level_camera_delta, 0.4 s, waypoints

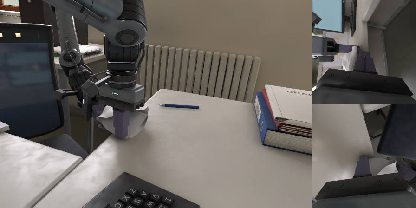R -64 278 508, 1 100 0, -89 1 45, 0. L -116 285 564, 51 29 -81, -15 96 24, 6. Base. Camera 291, 3 36 93, 100 -7 0

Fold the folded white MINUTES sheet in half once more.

R499504499499500500501 L491500506500504500499 B500500500
